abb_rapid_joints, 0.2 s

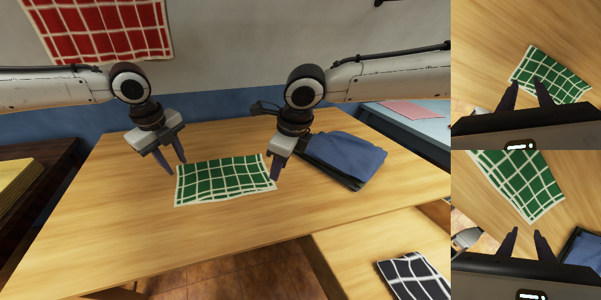R joints 118 34 -114 108 103 -78 15, 451 -160 937, 11 -8 -99, 79 -60 13, 45. L joints 110 41 -105 104 101 -78 -67, 473 155 937, 11 -8 -99, 78 -62 14, 43. Torso joints 312. Base. Head 0 42. Camera 153 0 1288, 74 0 -67, 0 -100 0
T_ROB_R: MoveAbsJ [118.5,34.1,-114.4,107.8,102.8,-78.4,15.1], vmax, fine, tool0;
T_ROB_R: g_MoveTo 45.0;
T_ROB_L: MoveAbsJ [109.9,40.7,-105.0,104.5,101.0,-77.5,-66.8], vmax, fine, tool0;
T_ROB_L: g_MoveTo 42.5;
Set_torso [311.9];
Set_base [0.0,0.0,0.0];
Set_head [-0.1,42.1];

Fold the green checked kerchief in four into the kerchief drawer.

T_ROB_R: MoveAbsJ [117.4,31.8,-113.6,107.0,103.3,-77.4,20.7], vmax, fine, tool0;
T_ROB_L: MoveAbsJ [108.1,36.1,-104.4,97.9,101.9,-78.6,-72.7], vmax, fine, tool0;
T_ROB_L: g_MoveTo 45.5;
